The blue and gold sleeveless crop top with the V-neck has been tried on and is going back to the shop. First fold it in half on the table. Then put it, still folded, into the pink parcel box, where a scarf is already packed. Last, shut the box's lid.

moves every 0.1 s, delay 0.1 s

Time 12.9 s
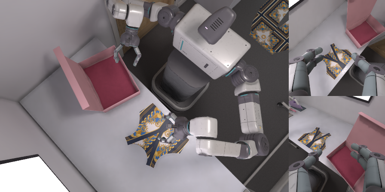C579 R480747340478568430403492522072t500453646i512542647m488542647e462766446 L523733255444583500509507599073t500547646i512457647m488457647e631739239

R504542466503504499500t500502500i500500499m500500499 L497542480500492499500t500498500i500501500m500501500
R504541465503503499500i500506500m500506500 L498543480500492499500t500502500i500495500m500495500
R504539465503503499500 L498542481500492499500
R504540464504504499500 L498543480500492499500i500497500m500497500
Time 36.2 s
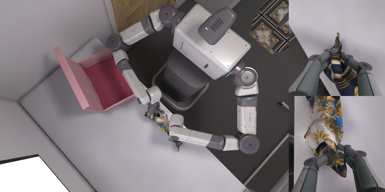C579 R519831279504586450433465434002t500489645i512508647m488508648e463781386 L555831240515587454401513492005t500516646i512495648m488493646e636769241

hold
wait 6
R500496502500501502500 L500495502500501503500
R499492503500502504500 L500491502500502507500
R500485503500504506500 L501486503501503511500i500510496
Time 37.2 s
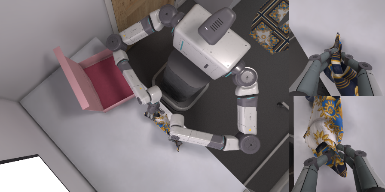C579 R518830279501587450434463435002t500489645i512508647m488508648e463781385 L555829241510588454401508493006t500516646i512495648m488493646e639768241

R500481504500505508500 L501482504501503514500t500489495i500511495m500505498
R499476505500506509500 L500476504502504516500t500490497i500510496m500503499
R498471507500507509500 L498471506502504518500t500489495i500511495m500505498e532485504
R494462510500506508500 L494461509502504517500t500487495i500512495m500506498
